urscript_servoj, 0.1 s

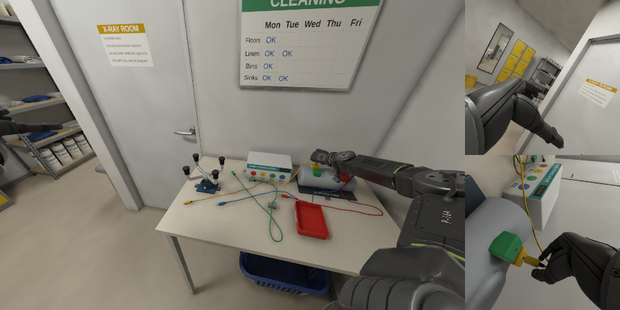R joints -65 94 38 65 162 -6 -129, 501 -733 150, 40 -73 -55, 88 48 0, 9, tips 13 24 105, 13 55 105, 5 36 62, -9 33 55, -18 32 50. L joints 121 55 -101 125 23 -75 161, 579 174 493, 86 -48 -18, -51 -83 -23, 81, tips 13 10 103, 18 -89 104, 3 -89 105, -11 -90 102, -24 -88 86. Torso joints 773. Base. Head -28 33. Camera 132 -44 604, 74 -39 -55, -47 -88 0
servoj([-1.1261, 1.6351, 0.6625, 1.1341, 2.8276, -0.0986, -2.2546]) # right
rq_move(225) # right
set_thumb([0.013, 0.024, 0.105]) # right
set_index([0.013, 0.055, 0.105]) # right
set_middle([0.005, 0.036, 0.062]) # right
set_ring([-0.009, 0.033, 0.055]) # right
set_little([-0.018, 0.032, 0.050]) # right
servoj([2.1037, 0.9573, -1.7551, 2.1800, 0.4096, -1.3174, 2.8073]) # left
rq_move(0) # left
set_thumb([0.013, 0.010, 0.103]) # left
set_index([0.018, -0.089, 0.104]) # left
set_middle([0.003, -0.089, 0.105]) # left
set_ring([-0.011, -0.090, 0.102]) # left
set_little([-0.024, -0.088, 0.086]) # left
set_torso([0.773])
set_base([0.000, 0.000, 0.0000])
set_head([-0.4876, 0.5753])

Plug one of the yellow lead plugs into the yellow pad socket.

servoj([-0.6745, 1.6091, 0.2330, 1.2037, 2.4579, -0.0724, -1.9032]) # right
rq_move(226) # right
set_index([0.013, 0.056, 0.105]) # right
set_middle([0.005, 0.035, 0.061]) # right
set_base([0.000, 0.000, -0.0001])
set_head([-0.4854, 0.5776])
